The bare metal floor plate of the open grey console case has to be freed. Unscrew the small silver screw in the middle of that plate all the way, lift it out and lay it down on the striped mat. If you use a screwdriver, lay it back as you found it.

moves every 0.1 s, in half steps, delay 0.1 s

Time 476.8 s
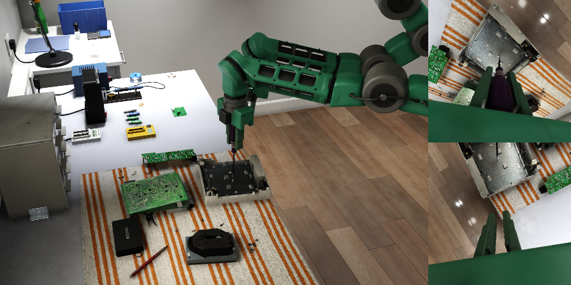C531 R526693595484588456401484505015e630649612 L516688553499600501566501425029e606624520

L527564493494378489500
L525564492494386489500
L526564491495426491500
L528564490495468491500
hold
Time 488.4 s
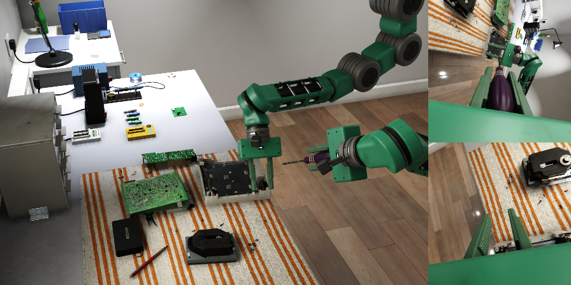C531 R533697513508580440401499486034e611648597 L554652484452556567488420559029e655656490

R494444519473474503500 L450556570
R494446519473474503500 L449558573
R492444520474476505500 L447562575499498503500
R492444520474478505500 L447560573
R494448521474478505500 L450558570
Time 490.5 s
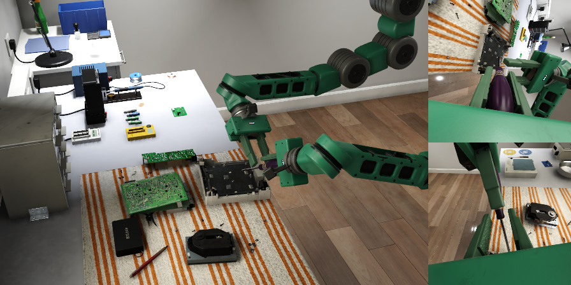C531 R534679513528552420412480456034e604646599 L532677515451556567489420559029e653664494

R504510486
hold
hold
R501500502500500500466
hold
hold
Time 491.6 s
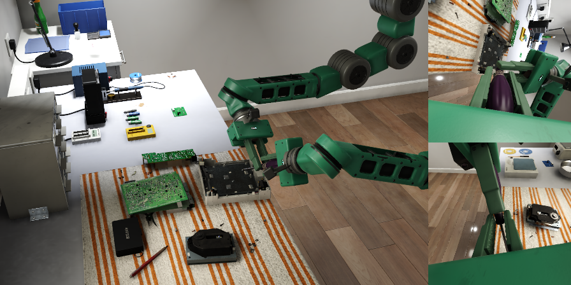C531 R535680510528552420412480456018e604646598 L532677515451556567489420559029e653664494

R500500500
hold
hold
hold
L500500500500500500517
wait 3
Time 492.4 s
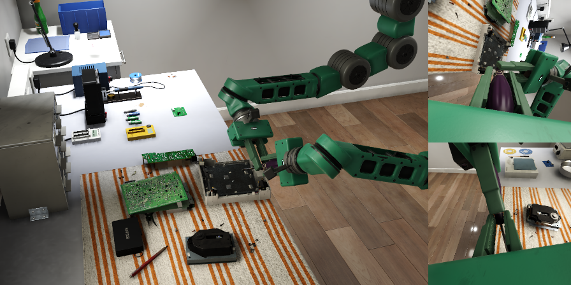C531 R535680510528552420412480456017e604646598 L532677515451556567489420559029e653664494

hold
hold
hold
hold
L504494492
L512484479
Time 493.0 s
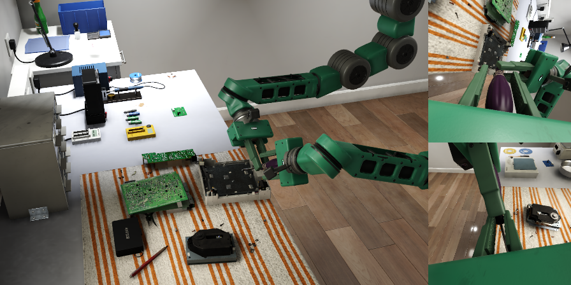C531 R535680510528553420412480456017e604646598 L532677515451556567489420559046e653664494

L525470462
L537458447
L544448438
L549442433
L550440430
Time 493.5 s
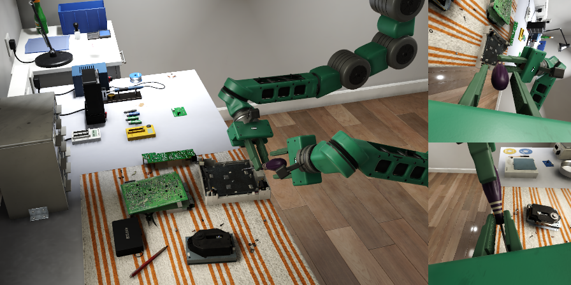C531 R535680510528552420412480456017e604646598 L539669505450556567489420559046e655663494

L549438433
R499506496503498501500 L546440438
R497518491509496501500 L540442444
R492532484518494502500 L533452453
R490544478525492506500 L524464464
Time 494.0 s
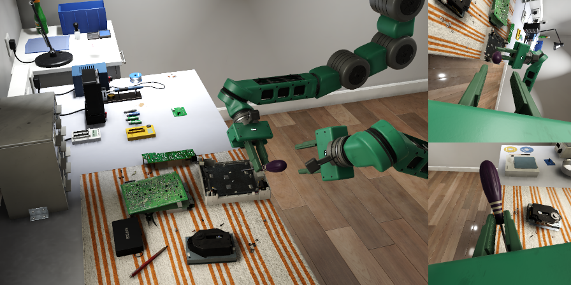C531 R534682510529555421413481455017e603646597 L551654489450556567489420559046e656659491

R489552474529490509500 L514480478
R488558472530490509500 L506490492
R486560473532490508500
R485560474535488509500
R485558474533488510500
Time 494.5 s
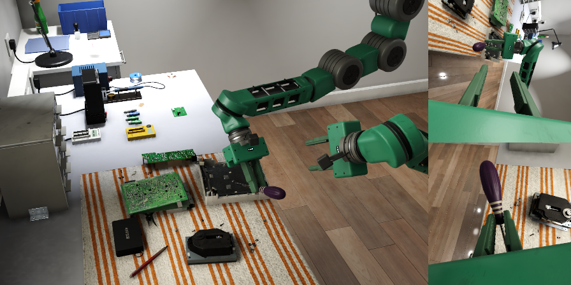C531 R532695503531574440418488444017e594642588 L555649484451556567489420559046e655657490

R486558473532488508500
R488558479528490507500
R490558484521492506500
R495558491512496504500
R497550497
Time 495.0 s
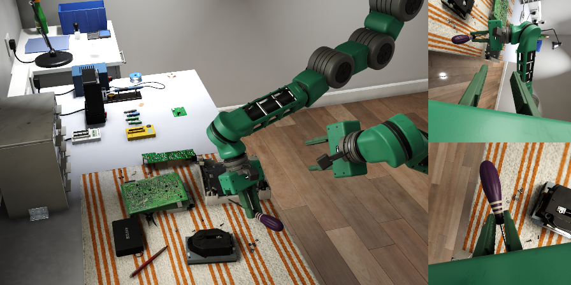C531 R529711497531588464425500434017e584634574 L555649484451556567489420559046e655657490

R500540500
R500526500
R499514498
R500506500
Re501516502
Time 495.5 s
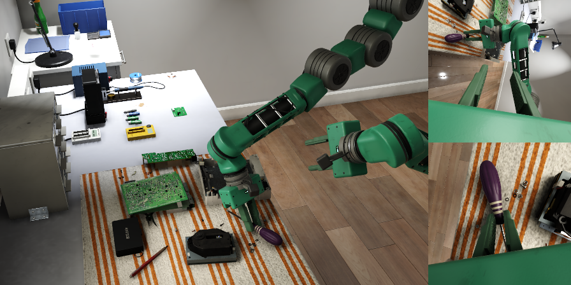C531 R528720497530589466425500434017e582634572 L555649484451556567489420559046e655657490

Re501514502
hold
hold
R499500498500500500513
hold
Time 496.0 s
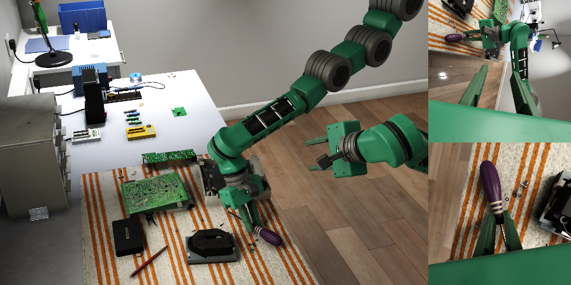C531 R528720497530589466425500434017e582636572 L555649484451556567489420559046e655657490

hold
hold
R501500502
hold
R499498503
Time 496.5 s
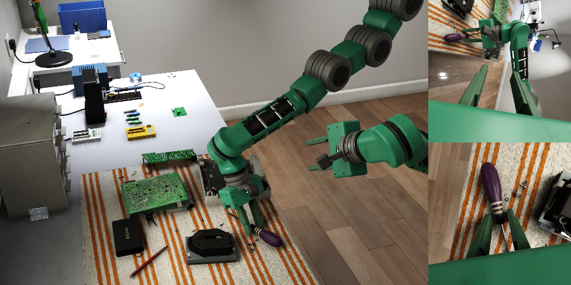C531 R528720497530589466425500434030e582636572 L555649484451556567489420559046e655657490

R493484504
R487468511500500500530e501498508
R482452517e500498513
R481444524
R476430527
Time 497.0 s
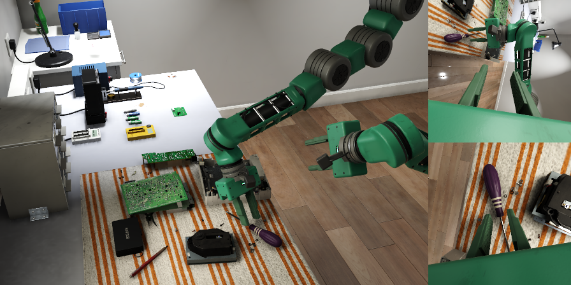C531 R526713500530589466425500434031e582636574 L555649484451556567489420559046e655656490

R473420532
R472418531
R476430529
R484448520
R489464512
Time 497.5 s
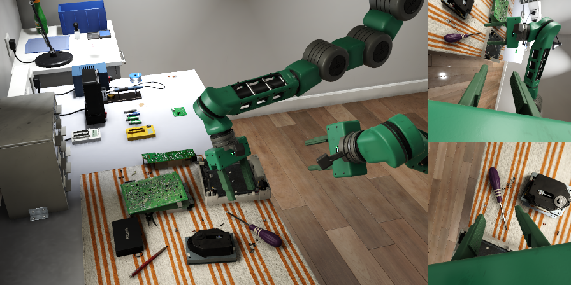C531 R519694507530589466425500434060e581630578 L555649484451556567489420559046e655656490

R494482506
R499494503
hold
hold
hold
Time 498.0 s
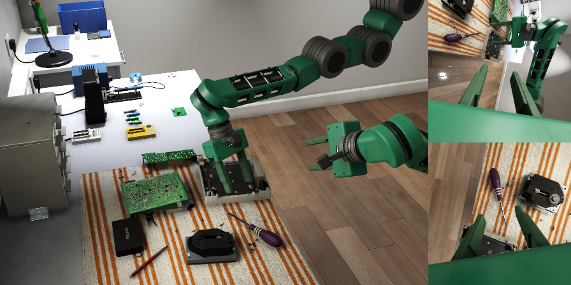C531 R518691508530589466425500434060e580628578 L555649484451556567489420559046e655656490

hold
hold
hold
hold
hold
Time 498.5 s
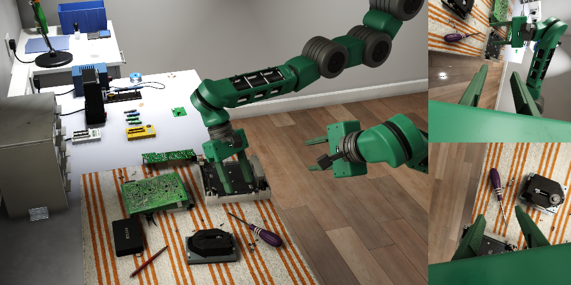C531 R518691508530589466425500434060e580628578 L555649484451556567489420559046e655656490

done
